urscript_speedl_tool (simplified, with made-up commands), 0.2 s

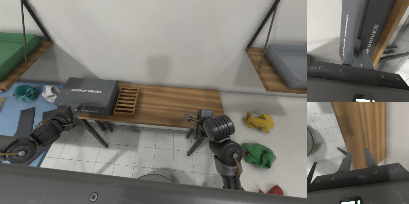R 209 580 305, -3 82 56, 8 -56 82, 39. L -397 591 379, 9 47 88, -5 88 -47, 24. Base. Head 6 54. Camera 679, 0 81 58, 100 0 0

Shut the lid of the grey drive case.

right: speedl(in_tool([0.000, -0.007, -0.010, -0.04, 0.00, 0.00]), a=5)
right: rq_move(121)
left: speedl(in_tool([0.003, 0.022, -0.051, 0.00, 0.00, 0.00]), a=5)
left: rq_move(129)
set_base([0.000, 0.000, 0.00])
set_head([0.00, 0.00])
